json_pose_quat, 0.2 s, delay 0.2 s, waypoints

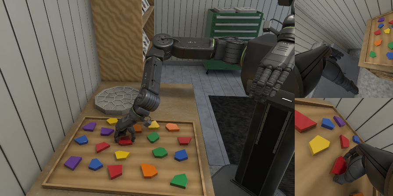R 594 -338 19, 0 0 -100, 80 -60 0, 34, tips 13 8 105, 13 72 107, 5 37 58, -8 33 52, -17 33 47. L 409 44 342, 0 0 -100, -100 0 0, 81, tips 13 10 103, 18 -89 104, 3 -90 105, -11 -90 102, -24 -88 86. Base. Camera 925 204 586, -55 -66 -51, -76 65 -1
{"right": {"position": [0.594, -0.338, 0.019], "rotation": [0.001, 0.893, 0.449, 0.000], "gripper": 0.034, "thumb": [0.013, 0.008, 0.105], "index": [0.013, 0.072, 0.107], "middle": [0.005, 0.037, 0.058], "ring": [-0.008, 0.033, 0.052], "little": [-0.017, 0.033, 0.047]}, "left": {"position": [0.409, 0.044, 0.342], "rotation": [0.000, -0.708, 0.707, 0.001], "gripper": 0.081, "thumb": [0.013, 0.010, 0.103], "index": [0.018, -0.089, 0.104], "middle": [0.003, -0.090, 0.105], "ring": [-0.011, -0.090, 0.102], "little": [-0.024, -0.088, 0.086]}, "base": [0.000, 0.000, 0.000]}

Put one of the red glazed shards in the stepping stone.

{"right": {"position": [0.594, -0.339, 0.021], "rotation": [0.001, 0.895, 0.445, 0.000], "gripper": 0.011, "thumb": [0.013, 0.023, 0.103], "index": [0.014, 0.058, 0.104], "middle": [0.005, 0.037, 0.055], "ring": [-0.008, 0.033, 0.050], "little": [-0.018, 0.033, 0.045]}, "left": {"position": [0.410, 0.043, 0.341], "rotation": [0.000, -0.708, 0.707, 0.000]}}
